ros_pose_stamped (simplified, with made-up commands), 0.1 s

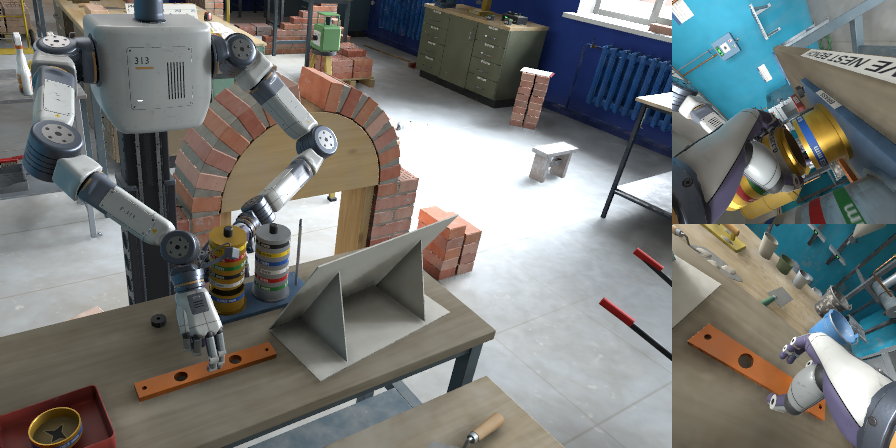R 720 -100 50, 0 0 -100, 100 0 0, 58, tips 15 11 124, 23 83 125, 6 84 125, -10 40 66, -21 39 59. L 536 13 95, 94 -26 -21, 26 96 0, 75, tips 15 -3 124, 21 -93 125, 4 -93 126, -12 -92 122, -26 -92 108. Base. Camera 1554 -395 856, -72 50 -49, 52 85 10
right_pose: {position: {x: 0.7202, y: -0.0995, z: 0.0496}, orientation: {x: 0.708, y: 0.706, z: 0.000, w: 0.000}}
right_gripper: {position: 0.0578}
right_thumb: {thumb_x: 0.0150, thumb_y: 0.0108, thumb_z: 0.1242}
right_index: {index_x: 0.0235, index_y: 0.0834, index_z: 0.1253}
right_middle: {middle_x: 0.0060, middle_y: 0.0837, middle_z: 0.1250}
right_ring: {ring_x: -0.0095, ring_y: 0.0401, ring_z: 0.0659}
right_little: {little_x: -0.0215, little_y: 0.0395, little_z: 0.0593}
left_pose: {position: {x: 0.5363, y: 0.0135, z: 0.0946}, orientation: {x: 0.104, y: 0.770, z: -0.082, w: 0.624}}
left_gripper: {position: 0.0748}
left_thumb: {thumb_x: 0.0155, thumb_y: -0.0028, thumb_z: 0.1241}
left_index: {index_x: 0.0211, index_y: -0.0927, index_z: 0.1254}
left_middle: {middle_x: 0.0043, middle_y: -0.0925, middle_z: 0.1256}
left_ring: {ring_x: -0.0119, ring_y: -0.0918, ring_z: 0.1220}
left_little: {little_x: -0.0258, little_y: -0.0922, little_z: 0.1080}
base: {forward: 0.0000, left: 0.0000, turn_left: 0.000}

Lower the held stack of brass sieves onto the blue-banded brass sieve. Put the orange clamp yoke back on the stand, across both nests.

right_pose: {position: {x: 0.7209, y: -0.1003, z: 0.0479}, orientation: {x: 0.708, y: 0.706, z: 0.001, w: 0.001}}
right_gripper: {position: 0.0581}
right_thumb: {thumb_x: 0.0153, thumb_y: 0.0106, thumb_z: 0.1242}
right_index: {index_x: 0.0238, index_y: 0.0833, index_z: 0.1254}
right_middle: {middle_x: 0.0060, middle_y: 0.0838, middle_z: 0.1250}
right_ring: {ring_x: -0.0096, ring_y: 0.0401, ring_z: 0.0660}
right_little: {little_x: -0.0213, little_y: 0.0395, little_z: 0.0594}
left_pose: {position: {x: 0.5359, y: 0.0136, z: 0.0942}, orientation: {x: 0.104, y: 0.767, z: -0.082, w: 0.627}}
left_gripper: {position: 0.0596}
left_thumb: {thumb_x: 0.0131, thumb_y: -0.0386, thumb_z: 0.1191}
left_index: {index_x: 0.0206, index_y: -0.0719, index_z: 0.1252}
left_middle: {middle_x: 0.0047, middle_y: -0.0837, middle_z: 0.1251}
left_ring: {ring_x: -0.0115, ring_y: -0.0876, ring_z: 0.1222}
left_little: {little_x: -0.0253, little_y: -0.0930, little_z: 0.1081}
